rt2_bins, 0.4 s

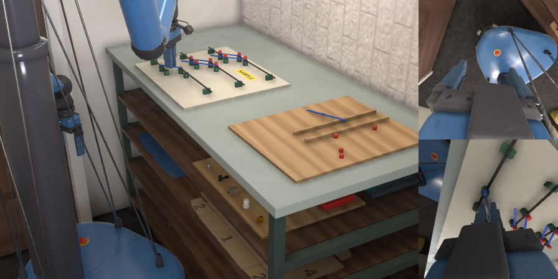R 499 50 822, 0 0 -100, 97 24 0, 13. L 151 216 596, 0 0 -100, 0 -100 0, 94. Base. Camera -894 -1244 1508, 69 56 -46, 62 -79 -4

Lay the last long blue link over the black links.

0 130 117 142 128 128 127 191 128 128 128 128 128 128 0 128 128 128
